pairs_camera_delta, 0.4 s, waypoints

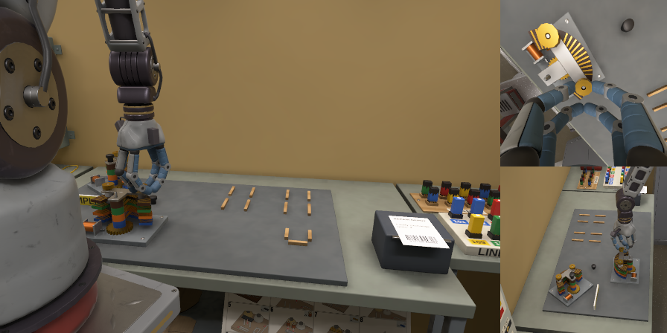R -227 44 745, -1 95 30, 63 -23 74, 19, tips 19 -17 146, 18 18 146, -18 7 143, -18 -7 143. Base. Camera 388, 1 -95 -31

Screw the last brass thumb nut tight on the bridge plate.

position x=-14 y=+2 z=-6 rotation rx=-0.5 ry=+53.1 rz=+16.9 grip=-15 thumb thumb_x=+0 thumb_y=+9 thumb_z=-3 index index_x=+0 index_y=-13 index_z=-5 middle middle_x=+0 middle_y=-2 middle_z=-1 ring ring_x=+0 ring_y=+2 ring_z=-1 | base forward=+0 left=+0 turn_left=+0.0
